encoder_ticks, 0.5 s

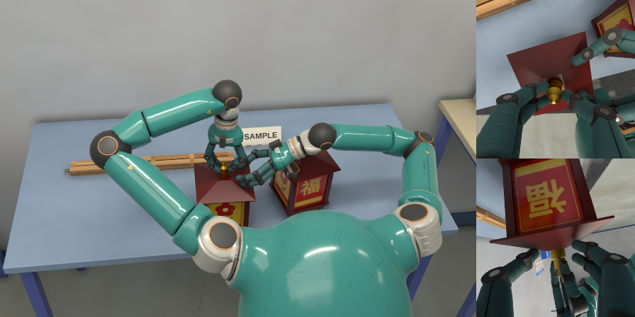R joints 103 51 -54 126 83 -45 -68, 380 131 201, 2 87 -49, -99 9 13, 50, tips 0 -35 146, 12 33 147, -12 33 147. L joints 134 80 -68 122 -58 102 -32, 379 181 231, 0 1 -100, -34 -94 -1, 16, tips 0 17 145, 12 -18 147, -12 -15 146. Torso joints 362. Base. Camera -668 324 1241, 72 -12 -68, -14 -99 3
3222,2623,1436,3486,2993,1538,1273,50,0,-35,146,12,33,147,-12,33,147,3574,2954,1277,3438,1390,3203,1679,16,0,17,145,12,-18,147,-12,-15,146,362,0,0,2048

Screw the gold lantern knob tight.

3219,2620,1431,3482,2998,1535,1268,52,0,-37,147,12,32,147,-12,33,147,3495,2933,1382,3434,1379,3245,962,1,0,4,139,12,-4,142,-12,-4,142,361,0,0,2048
